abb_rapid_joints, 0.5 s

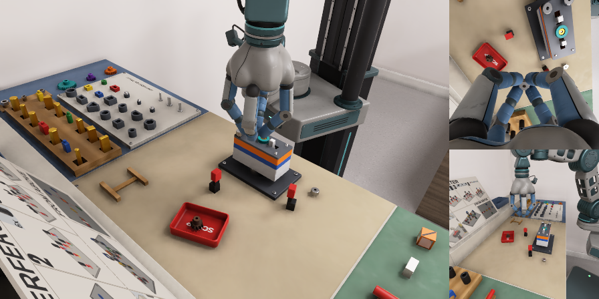R joints -23 -33 20 68 -2 92 -79, 446 402 198, 0 0 -100, -72 69 0, 13, tips 0 -15 157, 16 0 157, 0 17 157, -16 0 157. Torso joints 518. Base. Camera 740 841 537, -38 -71 -60, -89 45 3
MoveAbsJ [-22.6,-32.6,20.4,67.6,-2.1,91.9,-78.7], vmax, fine, tool0;
g_MoveTo 13.0;
Set_thumb [0.0,-15.5,157.1];
Set_index [15.8,0.0,157.0];
Set_middle [0.0,16.5,156.9];
Set_ring [-16.3,0.0,157.0];
Set_torso [518.4];
Set_base [0.0,0.0,0.0];

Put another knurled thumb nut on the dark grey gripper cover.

MoveAbsJ [-16.6,-46.6,12.0,80.9,1.5,87.2,-100.2], vmax, fine, tool0;
g_MoveTo 0.0;
Set_thumb [0.0,-10.1,154.5];
Set_index [7.2,0.0,152.6];
Set_middle [0.0,7.7,152.4];
Set_ring [-7.5,0.0,152.5];
Set_base [0.2,0.1,0.0];
